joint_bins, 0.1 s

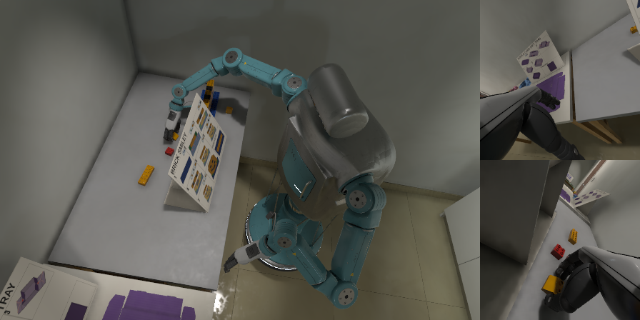R joints 84 67 -109 65 144 -39 -78, 515 -471 22, 0 0 -100, 74 68 0, 40, tips 15 19 124, 21 75 125, 4 74 125. L joints 39 41 -24 134 34 -104 45, 463 233 184, -1 0 -100, -100 0 1, 96, tips 15 12 123, 21 -106 124, 4 -106 125. Torso joints 255. Base. Camera 690 454 1232, -29 -47 -83, -92 38 11

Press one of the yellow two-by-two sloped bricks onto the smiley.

126 127 129 127 129 128 127 88 128 128 128 128 128 128 128 127 128 128 128 128 128 128 128 128 255 128 128 128 128 128 128 128 128 128 128 128 128 128
